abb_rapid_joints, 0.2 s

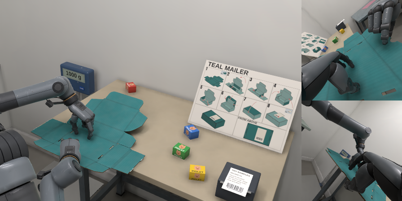R joints -14 41 -40 128 -13 -17 34, 440 -49 27, 48 38 -79, 62 49 61, 22, tips 17 20 124, 26 72 125, 6 44 74, -13 41 66. L joints 43 25 -38 86 68 -73 -35, 589 6 18, -1 0 -100, -16 99 0, 31, tips 17 -13 123, 26 -78 124, 6 -44 67, -13 -41 60. Torso joints 623. Base. Camera -274 -765 801, 78 41 -48, 49 -87 5
T_ROB_R: MoveAbsJ [-14.3,40.9,-40.1,127.7,-13.3,-16.8,34.5], vmax, fine, tool0;
T_ROB_R: g_MoveTo 21.8;
T_ROB_R: Set_thumb [16.9,19.7,123.6];
T_ROB_R: Set_index [25.8,71.9,125.1];
T_ROB_R: Set_middle [5.6,44.0,74.5];
T_ROB_R: Set_ring [-13.1,40.7,66.3];
T_ROB_L: MoveAbsJ [43.1,25.4,-37.8,86.3,68.5,-73.4,-35.5], vmax, fine, tool0;
T_ROB_L: g_MoveTo 31.2;
T_ROB_L: Set_thumb [16.9,-13.4,123.2];
T_ROB_L: Set_index [26.4,-78.3,124.3];
T_ROB_L: Set_middle [5.6,-44.0,67.3];
T_ROB_L: Set_ring [-13.3,-41.0,59.8];
Set_torso [623.2];
Set_base [0.0,0.0,0.0];

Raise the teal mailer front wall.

T_ROB_R: MoveAbsJ [-10.9,45.1,-42.1,126.1,-20.5,-15.7,46.4], vmax, fine, tool0;
T_ROB_R: g_MoveTo 17.9;
T_ROB_R: Set_thumb [16.3,23.2,123.0];
T_ROB_R: Set_index [26.0,72.0,125.1];
T_ROB_R: Set_middle [5.6,44.0,74.4];
T_ROB_L: MoveAbsJ [42.5,24.9,-38.4,84.4,68.4,-72.4,-37.0], vmax, fine, tool0;
T_ROB_L: g_MoveTo 32.8;
T_ROB_L: Set_thumb [16.9,-12.6,123.4];
T_ROB_L: Set_index [26.4,-80.3,124.3];
T_ROB_L: Set_middle [5.6,-44.0,69.1];
T_ROB_L: Set_ring [-13.3,-41.5,61.1];
Set_torso [622.3];
Set_base [-0.1,0.0,0.0];
